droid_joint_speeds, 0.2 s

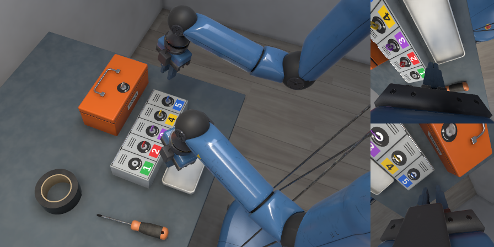R joints 3 10 98 -2 -97 -63, 532 -250 139, 19 -5 -98, 84 -51 18, 20. L joints -31 1 102 -4 -89 78, 441 21 102, 24 -6 -97, -71 67 -21, 1. Torso joints 783. Camera 303 460 992, 13 -53 -84, -96 -27 3

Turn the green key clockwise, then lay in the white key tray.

[-0.30, 0.11, -0.19, 0.06, -0.33, -0.68, 0.78, -0.33, -0.45, -0.02, -0.27, 0.86, 2.10, 1.00, 0.000]
